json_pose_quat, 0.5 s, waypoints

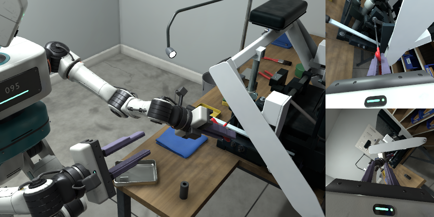R 645 25 1084, 11 99 -7, 47 -11 -88, 36. L 729 356 947, 58 67 -47, 64 -1 77, 10. Camera 1056 -463 1632, -48 67 -57, 80 60 4
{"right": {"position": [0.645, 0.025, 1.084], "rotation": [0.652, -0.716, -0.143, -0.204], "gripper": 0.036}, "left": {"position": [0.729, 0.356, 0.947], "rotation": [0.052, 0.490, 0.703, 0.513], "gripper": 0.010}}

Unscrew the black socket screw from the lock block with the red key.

{"left": {"position": [0.735, 0.358, 0.979], "rotation": [0.372, 0.198, 0.599, 0.681], "gripper": 0.000}}
